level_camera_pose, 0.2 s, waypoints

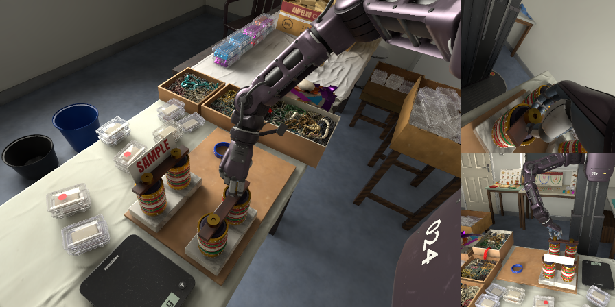R 58 519 373, 0 100 0, -29 0 -96, 20, tips 12 22 104, 20 55 105, 5 54 105, -8 33 50, -18 33 45. Base. Camera 693, 6 73 68, 100 -8 0
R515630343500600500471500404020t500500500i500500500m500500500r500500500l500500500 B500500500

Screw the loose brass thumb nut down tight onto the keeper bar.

R515630343500600500429500429005t503512497i499493498m500494497r500501499l500500499
